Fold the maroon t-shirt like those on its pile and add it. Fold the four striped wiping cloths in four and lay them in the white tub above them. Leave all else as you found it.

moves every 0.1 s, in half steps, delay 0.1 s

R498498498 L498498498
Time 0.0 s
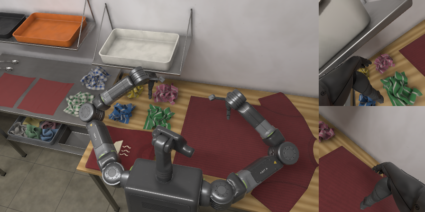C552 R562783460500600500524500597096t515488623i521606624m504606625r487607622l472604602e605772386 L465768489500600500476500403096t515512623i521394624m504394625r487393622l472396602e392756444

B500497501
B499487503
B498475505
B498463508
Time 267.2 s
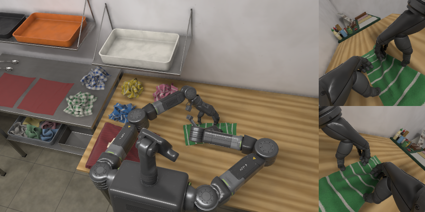C552 R537821442495598521590496543063t515508624i521586625m504586625r487586622l473589609e586769387 L536821464499598479403505524063t515492625i521414625m504414625r487414622l473411609e446778445

R498512498 L496512498
hold
R498502500 L498504498
R498502500
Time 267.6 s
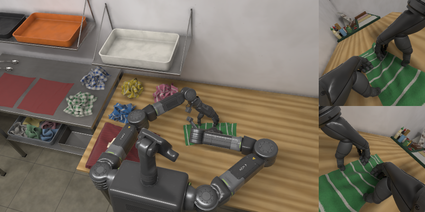C552 R537823442495598521590496543063t515508624i521586625m504586625r487586622l473589609e586770387 L536823464500598479403505523063t515492625i521414625m504414625r487414622l473411609e446779445

Lt500501500
Rt500499500 Lt500501500
Rt500503500i500499500r500496500l500496500 Lt500498500i500502500m500501500r500504500l500503500
Rt500507500i500496500m500498500r500494500l500493500 Lt500492500i499505500m500502500r500506500l500507500
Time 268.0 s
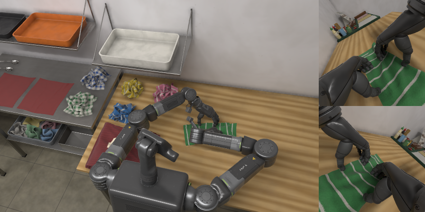C552 R537823442495598520590496543063t515508624i521586625m504586625r487586622l473588610e586770387 L536823464499598479403504524063t515492624i521415625m504414625r487414622l473412610e446779444

Rt500514499i500493500m500497500 Lt501484499i499508500m500504500
R498502500502500498500t501522498i499489500m500494500r500496500 Lt501477497i499511499m500507499r500504500
Rt501522497i499489499m500493500r500496500l500497500 Lt501478497i500511499m500508499r500505500l499504500
R498500498500500498500t501516497i500490498m500491499r500493500l500494500 L496502498498500498500i500510499m500510499r500507500l500507500
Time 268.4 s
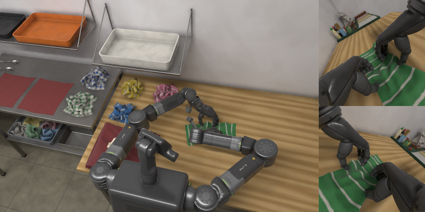C552 R537823443495598521590495542036t516527623i521575625m504581625r487580621l473581609e586770387 L536823464500598479403505524034t516472622i520426625m504419624r487421622l473419609e446779444

R496500498t500508499i500492499m500491500r500491500l500492500 Lt500495499m500508500r500509500l500508500
R496500498500500498500t499500501i500496500r500491500l500492500 L494502498500500498500t499501501m500507500r500509500l500508500
Rt499497501 Lt499504501r500506500l500504500
Rt499492502i500503501m500499500r500499500l499500500 Lt499507502i500498501m500501501r500501500l500500499
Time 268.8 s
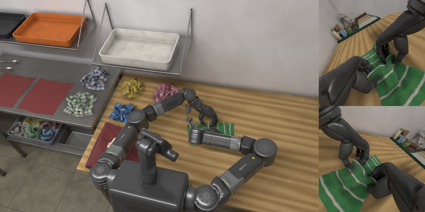C552 R537823443497598521590494543022t516533622i521568624m504572625r487572621l473572609e585770388 L536823464501598479403507524024t516469622i520432624m504428624r487430621l472429609e445780445

R498500498500500498500t499490502l500502500 L496500500498498500500t499508502i500497501m500500501r500498500l500498500
Rt499491502i500503501m500499501 Lt499508502i501496501m500500501l500497500
Rt500496501m500500501r500498500l500498500 L496502500498500498500t500504501i500499501r500501500l500501500
R496500498502500498500t500503500i500498500r500495500l500495500 Lt500497500i500503500m500501500r500505500l500505500
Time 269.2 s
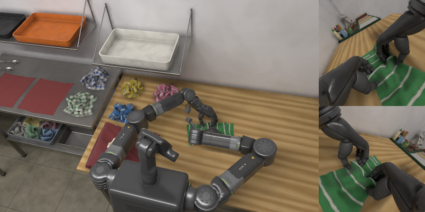C552 R537823443498598522590493542031t515526624i521571625m504572625r487572621l472573609e585770388 L536823464502598478403507523031t515474624i521429625m504428625r487429621l473426609e445780445

R496502498t500511498i500493499m500498499 L496502500500500498500t501489497i500507498m500503499
Rt501518495i500489497m500495498 L496502498500500498500t501481495i500511497m500505499r500504500l500504500
R498502498500500498500t501518494i500490497m500494498r500497500l500498500 L498502498500500496500t501482495i500510498m500506499
R498500498500500496500t501513496i500492498m500495499r500497500l500497500 L496500500498500496500r500502500l500502500
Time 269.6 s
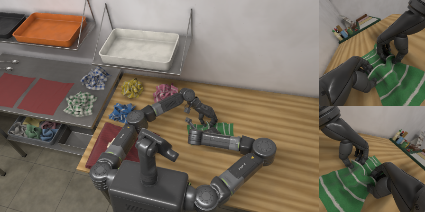C552 R537823443499597523590491542008t516542620i521562623m504568624r487567621l472569609e585770389 L536823464504598478403509524007t516458620i521439623m504432624r487434621l472432609e444781445

R496500498502498496500m500497500r500497500 L496500500498500496500t500494498i500504499m500505499r500503500l500503500
R496500498502500496500m500497500r500497500l500497500e496490506 L494500500498500496500t500496499i500504499m500505499r500504500l500504500
R496500498502500496500t500505499i500495499m500497500r500496500l500497500e496486506 Lt500495499i500505499l500504500
Rt500506498i500494499m500497500 L496500498500498498500m500503500r500503500
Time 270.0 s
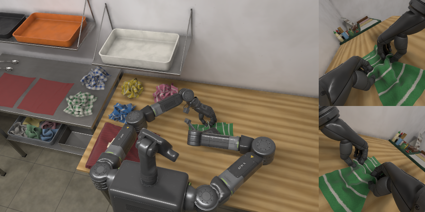C552 R537823443502597524590488542002t517545620i521560623m504564624r488564621l472565609e584768390 L536823464507597477404512524001t517455620i521441623m504437623r488438621l472436609e443782446

Ri500493499m500497500r500496500l500498500 L498500498500498498500t500494498i500506499m500503500l500502500
Rt500507497l500498500 Lt500493498i499507498m500503500r500503500l500502500
Ri499492498m500497500r500496500l500497500 Li499508498m500503500l500503500
Rt501508497m500497499 Lt501492497r500502500
R498500498500500500500t501509497i499491497r500497500 Li500509497m500503499r500502500l500502500
